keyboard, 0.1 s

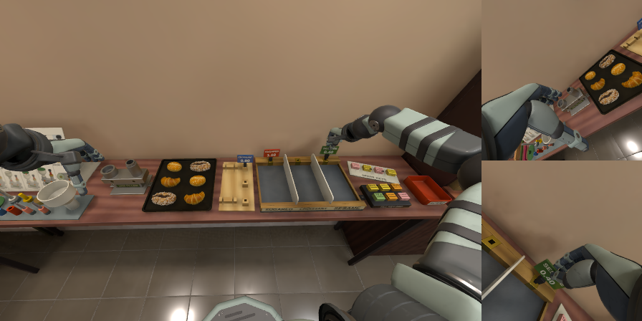R 368 474 543, 2 100 5, 4 -5 100, 0, tips 14 34 104, 20 45 105, 6 44 105, -8 36 47. L -336 301 256, -1 100 0, 23 0 -97, 81, tips 13 10 103, 18 -89 104, 3 -89 105, -11 -90 102. Base. Camera 581, 0 71 70, 100 0 0

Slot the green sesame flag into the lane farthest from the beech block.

R> d1 f3 q2
